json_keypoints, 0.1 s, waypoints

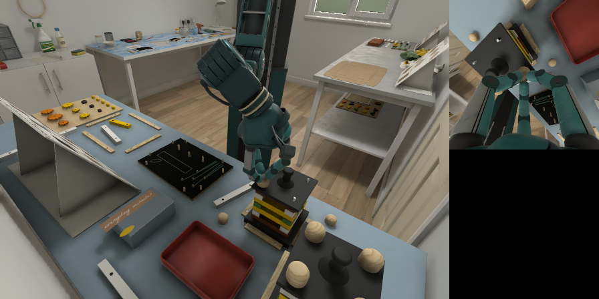R 507 81 167, -4 12 -99, -2 -99 -12, 9, tips 0 -12 153, 12 7 152, -11 6 152. Base. Camera 900 75 501, -80 -16 -58, -23 97 3
{"arm": {"points": [511.6, 67.2, 286.4, 506.9, 95.4, 169.0, 506.5, 67.0, 165.7], "thumb": [0.0, -11.8, 152.9], "index": [11.7, 6.7, 151.9], "middle": [-10.9, 6.3, 151.6]}, "base": [0.0, 0.0, 0.000]}

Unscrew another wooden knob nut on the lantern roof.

{"arm": {"points": [512.7, 67.2, 287.3, 515.0, 96.5, 169.6, 499.3, 64.5, 166.7], "thumb": [0.0, -18.4, 150.6], "index": [14.2, 8.0, 152.3], "middle": [-15.5, 9.1, 152.9]}, "base": [0.4, 0.0, 0.001]}
